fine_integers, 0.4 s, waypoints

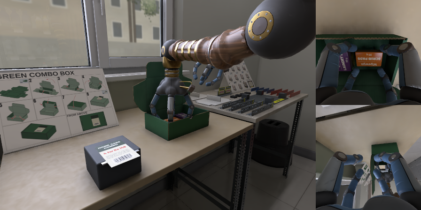R 661 -200 951, 12 61 -78, -60 67 43, 53, tips 0 -36 179, 37 0 179, 0 36 179, -36 0 179. L 583 100 817, 0 0 -100, -70 72 0, 98, tips 0 59 179, 59 0 179, -1 -59 179, -59 0 179. Base. Camera 57 583 1067, 76 -59 -26, -62 -79 -1
66095,-20004,95147,-8035,25770,8268,5330,0,-3644,17883,3668,27,17921,29,3646,17866,-3609,-43,17901,58264,9966,81706,11799,-29084,-13,9843,0,5914,17918,5876,22,17895,-51,-5890,17869,-5888,-44,17871,0,0,0

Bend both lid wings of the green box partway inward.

66060,-20012,95172,-8042,25778,8232,5294,0,-3651,17882,3630,27,17916,29,3655,17861,-3619,-43,17897,56382,7995,86916,11849,-29016,-55,9908,0,5911,17923,5864,11,17902,-46,-5918,17872,-5887,-34,17878,-4,-9,-7
